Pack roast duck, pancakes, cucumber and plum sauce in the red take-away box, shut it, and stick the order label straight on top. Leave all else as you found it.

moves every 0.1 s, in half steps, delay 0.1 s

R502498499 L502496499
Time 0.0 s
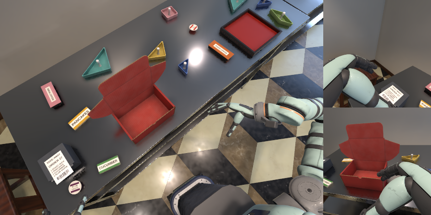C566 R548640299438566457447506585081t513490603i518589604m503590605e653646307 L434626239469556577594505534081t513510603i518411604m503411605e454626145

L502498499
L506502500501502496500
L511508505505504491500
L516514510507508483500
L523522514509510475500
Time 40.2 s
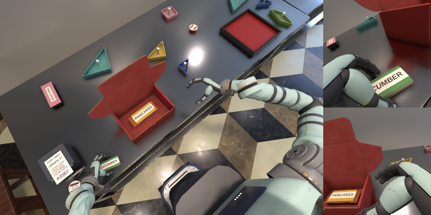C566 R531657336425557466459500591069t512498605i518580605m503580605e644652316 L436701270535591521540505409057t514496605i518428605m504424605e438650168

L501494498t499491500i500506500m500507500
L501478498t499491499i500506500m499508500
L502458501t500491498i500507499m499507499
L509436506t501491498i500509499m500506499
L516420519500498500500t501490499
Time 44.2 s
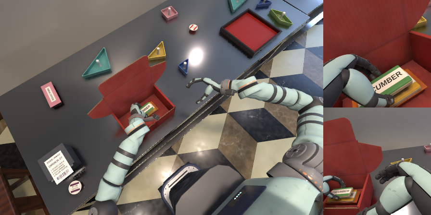C566 R531657336425557466459500591069t512498605i518580605m503580605e644652316 L475689330528591530562506422041t514488605i518435605m503434605e451656229

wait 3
Lt500492499i500505499
Lt500497500i500502500m500501500
Lt500501500i500499500m500499500
Lt500501500i500499500m500498500
Lt500502500i500498500m500497500
Lt500502500i500497500m500497501
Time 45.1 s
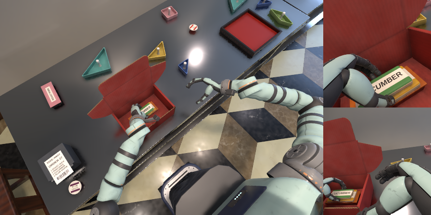C566 R532657336425557466459500591069t512498605i518580605m503580605e644652316 L475691330528591530562507422044t514490605i518433605m504434604e451657228

Lt500506500i500494500m500493501
Lt499505500m499491501
Li500496500m499490501
Lt499501500m499491501
L499494498m500498501
L499474498t499500500m500502500
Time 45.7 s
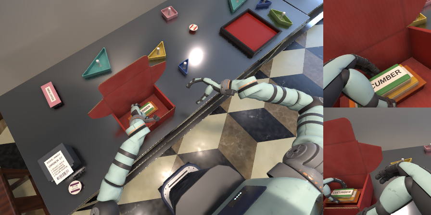C566 R531657336425557466459500591069t512498605i518580605m503580605e644652316 L475691330528591530562506422057t514495605i518427605m503423605e452657228

L501452498m500504500
L501426496
L496412491500498500500
L476430465502492499500
L455458436505488497500e460488442
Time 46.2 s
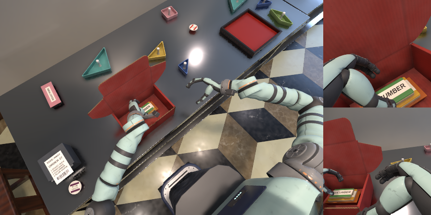C566 R532657336425557466459500591069t512498605i518580605m503580605e644652316 L475677330528591530563506422056t513495605i518427605m503426605e449651230

L442484416507484496500e456502416
L436502406509482496500
L436512406507482496500
L438512409507482498500
L438512409507480498500
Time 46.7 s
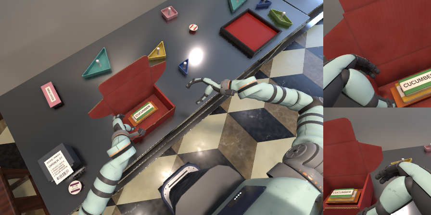C566 R531657336425557466459500591069t512498605i518580605m503580605e644652316 L460673309526588540574509433056t513495605i518427605m503426605e439652207

L438512409507480496500
L438512409509482496500
L438512407509480496500e502482393
L441514405507480496500e507474396
L442514406507480496500e514472400
